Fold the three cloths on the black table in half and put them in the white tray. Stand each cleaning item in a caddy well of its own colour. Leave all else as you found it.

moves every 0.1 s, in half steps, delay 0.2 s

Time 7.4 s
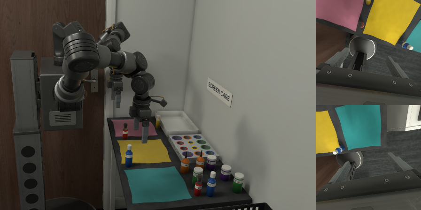C520 R493631523500600500533500405110e445544485 L456635621500600500532500405110e451553682

hold
E505491
E516467
E532433
E548400
E559378
E563369
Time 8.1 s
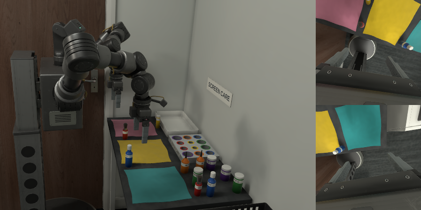C520 R493631523500600500533500405110e445544485 L456635621500600500533500405110e451553682

E559377
E548399
E532433
hold
hold
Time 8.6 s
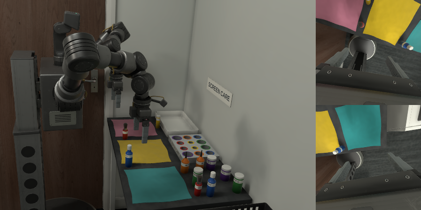C520 R493631523500600500533500405110e445544485 L456635621500600500533500405110e451553682

hold
hold
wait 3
R500496500 L500496500
R500490500e500490500 L500490500e500490500
R500482500e500482500 L500482500e500482500
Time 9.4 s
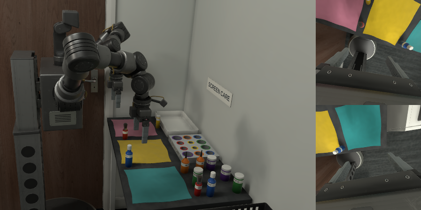C520 R493631523500600500533500405110e445544485 L456635621500600500532500405110e451553682

R499474502e503474499 L499474502e502474501
R499466502e501466498 L499468502e502466501
R500458500e500458500 L500458500e500458500
R498452499e497454501 L498452499e498454499
R498444499e495450502 L498444499e496450501
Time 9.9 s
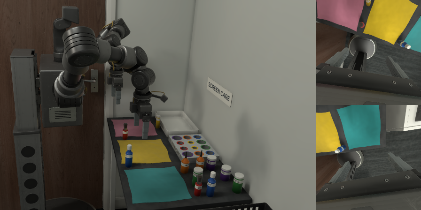C520 R493626523500600500533500405110e445539485 L456629621500600500533500405110e451547682

R500448500e497452503 L500448500e496452501
R500454500e499456502 L500454500e498456499
R500460500e500460500 L499460502e500460500
R500462500e501460498 L500462500e502460501
R499460502e503458499 L500462500e502460501
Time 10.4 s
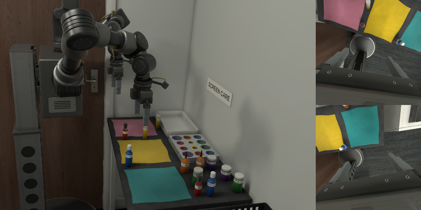C520 R493612523500600500533500405110e444526486 L456616621500600500533500405110e450534682

R499458502e502458501 L500458500e500458500
R500458500e500458500 L499458502e500458500
R500458500e500458500 L499458502e500458500
R500454500e498456499 L500456500e500456500
R500456500e500458500 L500456500e500458500
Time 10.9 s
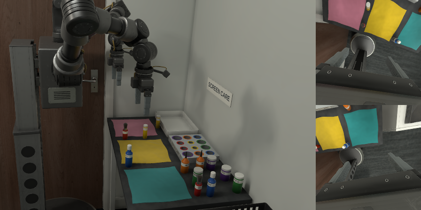C520 R493601523500600500533500405110e444515486 L456605621500600500532500405110e450523682

R498460499e500460500 L498460499e500460500
R497460501e500460500 L500458500e500460500
R499458502e500458500 L500458500e500458500
R500458500e500458500 L499458502e500458500
R500460500e502458501 L499460502e500460500
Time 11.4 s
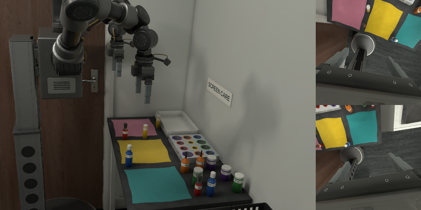C520 R493590523500600500533500405110e444504486 L456593621500600500532500405110e450512682

R500460500e500458500 L500460500e500460500
R500458500e500460500 L500460500e500460500
R500458500e500460500 L500458500e500458500
R499460502e501460498 L498460499e500460500
R499460502e500460500 L498460499e500460500
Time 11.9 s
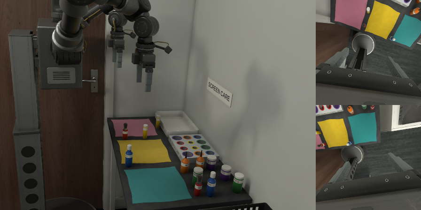C520 R493579523500600500533500405110e444492486 L456582621500600500532500405110e450500682

R500460500e500460500 L500460500e500460500
R500460500e500460500 L499460502e500460500
R500460500e500460500 L499462502e502460501
R500460500e501460498 L500462500e502460501
R497466501e503462497 L500464500e503462499
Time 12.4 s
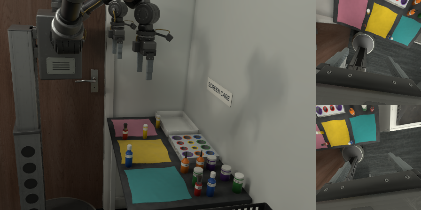C520 R493568523500600500533500405110e444482486 L456572621500600500532500405110e450490682

R499472502e505466498 L500470500e504468499
R500480500e504476499 L500480500e504478499
R500488500e501488498 L500490500e502488501
hold
hold
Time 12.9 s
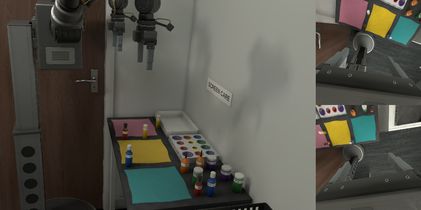C520 R493559523500600500533500405110e445472485 L456563621500600500533500405110e451481682

hold
R500498500
hold
B500500497
B500500488
B500500473
R497500497 B500500458
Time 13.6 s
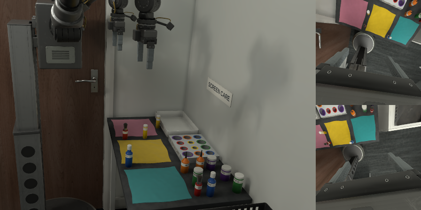C520 R493559522500600500532500405110e445472485 L456563621500600500532500405110e451480682

B500500446
B500500437
L499498496 B500500431
R498498500 B500500428
R498498500 B500500430
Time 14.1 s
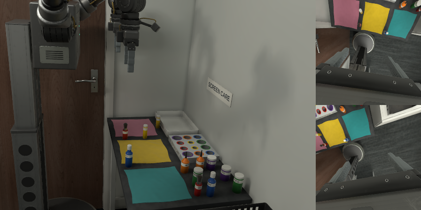C520 R478559505500600500516500401110e424472476 L457563608500600500516500401110e462480669

B500500433
B500500440
B500500450
B500500463
R502498504 B500500477
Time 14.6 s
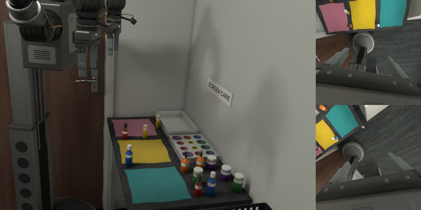C520 R448559482500600500491500400110e389472468 L455563587500600500491500400110e475480645

R505498505 L503500506 B501500489
R505498505 B511500487
B526499473
R508502499 B540498455
B549498447
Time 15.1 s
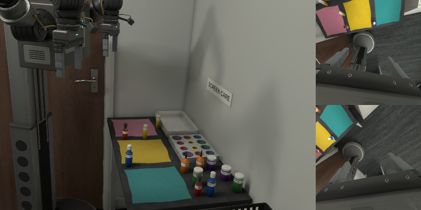C520 R438559477500600500482500402110e378472468 L454562581500600500482500402110e480480636

R509508487 B551498445
R504504493 L504502493 B545498450
B534499461
B518500481
hold
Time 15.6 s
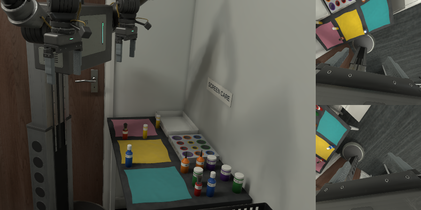C520 R438560460499600500464500407110e376472464 L474563559499600500464500407110e508480610

R491492515
hold
L504500500
R508504492
hold
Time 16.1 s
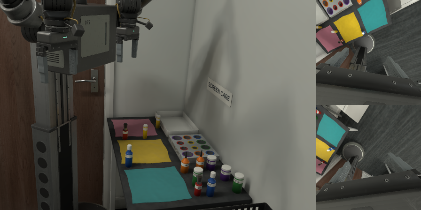C520 R435558460500600500461500408110e375472463 L474562557500600500460500408110e512480605

hold
hold
hold
hold
E501504
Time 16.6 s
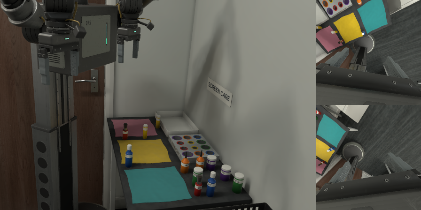C520 R437559458500600500461500408110e376472463 L475563556500600500461500408110e512480605

E505521
E513550
E521584
E529613
E533633
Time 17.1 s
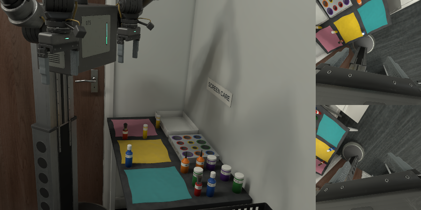C520 R437559458500600500461500408110e376472463 L475563556500600500461500408110e512480605

E535640
E533633
E528614
E521583
hold
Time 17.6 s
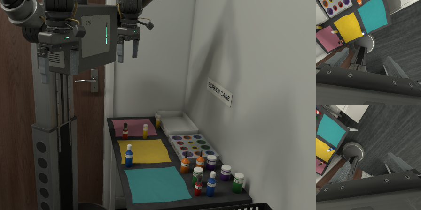C520 R437559459500600500461500408110e376472463 L475563556500600500461500408110e512480605

hold
hold
hold
hold
hold
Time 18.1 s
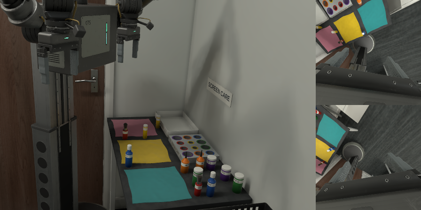C520 R436559459500600500461500408110e376472463 L475563556500600500461500408110e512480605

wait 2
L500500500500498500500
L499504496498496502500
L497506490496492503500
L494508485494488503500
L491512479491484505500
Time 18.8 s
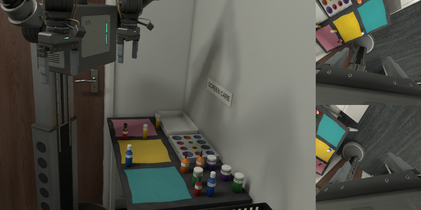C520 R436559459500600500461500408110e376472463 L475563556499600499463499407110e512481605

L491514475489480508500
L490514473489476510500
L488516467487472512500
L485518462486468514500
L482520458486464516500e522548487
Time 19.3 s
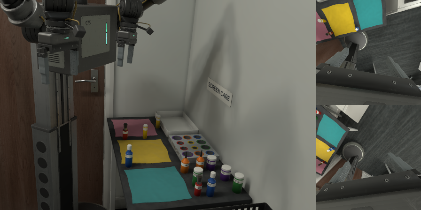C520 R436559458500600500461500408110e376472463 L472567549494599490481489402110e515486603

L480520454485460520500e525554489
L479518450483454524500e525558491
L479516448484450528500e523560491
L477514447484446532500e521566489
L476512443487442536500e521570489
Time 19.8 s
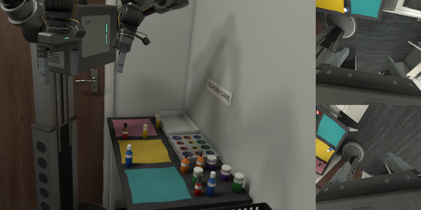C520 R436559458500600500461500408110e376472463 L467572537483595472521476405110e521498600

L478512440487438542500
L478510438488434546500
L482506440489432552500
L486504441491428558500
L492508443492424562500e505600495
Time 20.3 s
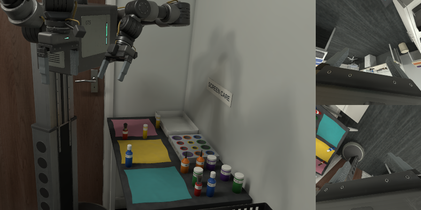C520 R437559458500600500461500408110e376472463 L461575521472581449576487437110e526517597

Re500500500 L499520448490422564500e504616499
L510544466489428556500
L515566492487440536500
L516574512485448524500
L520546512481438537500e492614533
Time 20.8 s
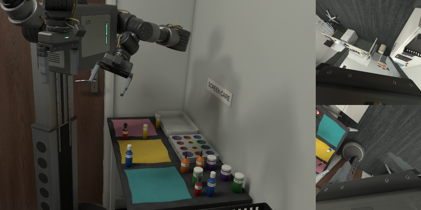C520 R437559458500600500461500408110e376472463 L461582508476561425594533498110e527544597

L538508495473414574500e481618539
L570476481468394611500e474616544
L603470484465386630500e467604543
L626490504464380636500e463598543
L635520531464378636500e459590544
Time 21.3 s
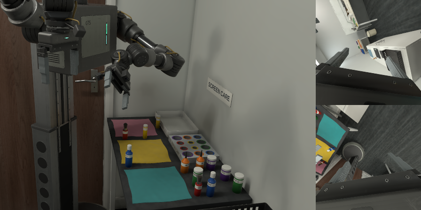C520 R436559459500600500461500408110e375472463 L473586507510540409534585541110e523574606

L633550559463376634500e459576544
L616576582466376626500e465558541
L593596593469374617500e465552539
L567610596472376607500e460550534
L543598581472386590500
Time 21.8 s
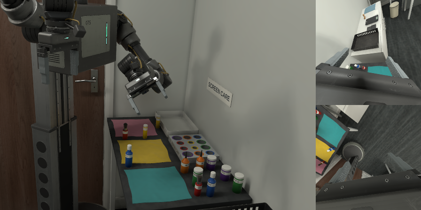C520 R437559459500600500461500408110e376472463 L506599520550556434415546475110e511599618

L529586565472394576500
L519572550474400564500
L513562537477406553500e470520500
L510558529478410547500e467522498
L506554527479414541500e469518498
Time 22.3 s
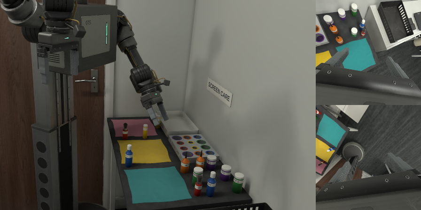C520 R437559459500600500461500408110e376472463 L515623538545583467474477406110e500611625

L502552528483416539500e472516500
L498552529486420534500e473514497
L495550527488422532500e473514497
L492548527492426529500e474512499
L489544526493428527500e476510499
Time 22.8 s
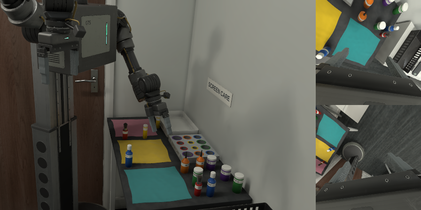C520 R437559459500600500461500408110e376472463 L516638546530594484557468424110e491616625

L487542524497434523500e478510499
L485538522499440520500e480510499
L485534522498444518500e480508501
L486530520500448518500e482508500
L486528518502456516500e484506500
